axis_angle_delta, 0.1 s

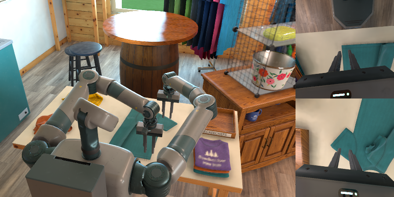R 735 -177 47, 0 0 -100, -5 100 0, 32. L 423 -138 42, 0 0 -100, -7 100 0, 28. Base. Camera -588 -347 1045, 82 18 -55, 23 -97 2

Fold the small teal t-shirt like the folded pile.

right position: -0.6 5.3 0.5; rotation: 0.02 0.03 -1.00 2.0; gripper: 3.5
left position: 0.0 0.1 0.0
base: 0.0 0.0 0.0
